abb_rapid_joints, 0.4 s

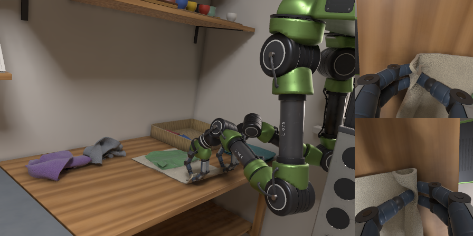R joints -42 -15 127 -32 -78 -137, 374 -44 34, 10 0 -99, -99 7 -10, 1, tips 0 -8 142, 12 11 145, -12 11 145. L joints -21 -22 132 -19 -68 -155, 390 145 33, 10 0 -99, 99 7 10, 2, tips 0 9 142, 12 -9 144, -12 -10 144. Torso joints 587. Base. Camera -286 1085 533, 63 -74 -23, -73 -67 13
T_ROB_R: MoveAbsJ [-42.2,-15.1,126.9,-31.7,-78.3,-136.6], vmax, fine, tool0;
T_ROB_R: g_MoveTo 1.2;
T_ROB_R: Set_thumb [0.0,-7.6,141.7];
T_ROB_R: Set_index [11.5,10.7,145.2];
T_ROB_R: Set_middle [-11.5,10.9,144.7];
T_ROB_L: MoveAbsJ [-20.7,-21.6,131.6,-18.8,-68.0,-154.7], vmax, fine, tool0;
T_ROB_L: g_MoveTo 1.5;
T_ROB_L: Set_thumb [0.0,9.0,142.4];
T_ROB_L: Set_index [11.5,-9.1,144.4];
T_ROB_L: Set_middle [-11.5,-10.2,144.5];
Set_torso [587.4];
Set_base [0.0,0.0,0.0];

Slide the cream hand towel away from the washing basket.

T_ROB_R: MoveAbsJ [-38.1,-8.6,129.6,-29.4,-83.3,-144.4], vmax, fine, tool0;
T_ROB_R: g_MoveTo 0.0;
T_ROB_R: Set_thumb [0.0,5.0,135.7];
T_ROB_R: Set_index [11.5,-1.4,140.2];
T_ROB_R: Set_middle [-11.5,-0.4,139.8];
T_ROB_L: MoveAbsJ [-18.3,-15.2,134.0,-16.5,-75.0,-159.2], vmax, fine, tool0;
T_ROB_L: g_MoveTo 0.0;
T_ROB_L: Set_thumb [0.0,-4.3,136.2];
T_ROB_L: Set_index [11.5,1.6,139.5];
T_ROB_L: Set_middle [-11.5,1.1,140.0];
